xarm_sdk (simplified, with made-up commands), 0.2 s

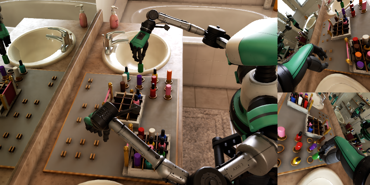R 539 -374 153, 3 3 -100, 50 86 4, 6, tips 15 35 124, 25 56 126, 6 56 125, -10 42 56, -22 42 51. L 600 197 204, 0 -1 -100, -50 87 -1, 14, tips 15 -32 124, 24 -61 125, 6 -61 126, -10 -40 66, -21 -40 59. Base. Camera 391 873 972, 10 -76 -64, -99 -12 -1
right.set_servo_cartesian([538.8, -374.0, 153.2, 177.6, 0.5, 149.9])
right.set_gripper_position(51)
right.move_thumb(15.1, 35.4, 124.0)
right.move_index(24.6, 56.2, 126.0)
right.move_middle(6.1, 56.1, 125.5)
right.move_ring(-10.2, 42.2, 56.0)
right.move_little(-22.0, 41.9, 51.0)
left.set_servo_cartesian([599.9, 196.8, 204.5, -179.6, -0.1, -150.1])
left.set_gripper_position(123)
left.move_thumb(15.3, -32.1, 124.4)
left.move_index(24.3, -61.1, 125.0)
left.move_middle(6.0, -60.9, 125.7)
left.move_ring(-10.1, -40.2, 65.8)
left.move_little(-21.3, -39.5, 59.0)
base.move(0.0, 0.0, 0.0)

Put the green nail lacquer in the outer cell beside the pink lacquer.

right.set_servo_cartesian([538.1, -336.5, 183.6, 177.6, 0.5, 146.9])
right.set_gripper_position(0)
right.move_thumb(17.1, 51.3, 118.2)
right.move_index(22.0, 46.6, 122.4)
right.move_middle(5.6, 48.5, 121.5)
right.move_ring(-10.7, 42.7, 55.4)
right.move_little(-21.4, 41.1, 51.8)
left.set_servo_cartesian([599.7, 197.0, 204.6, -179.6, -0.1, -150.0])
left.set_gripper_position(122)
left.move_thumb(15.3, -32.2, 124.4)
left.move_middle(5.9, -60.8, 125.7)
left.move_ring(-10.2, -40.2, 65.1)
left.move_little(-21.7, -39.5, 58.3)
base.move(0.1, -0.1, 0.0)
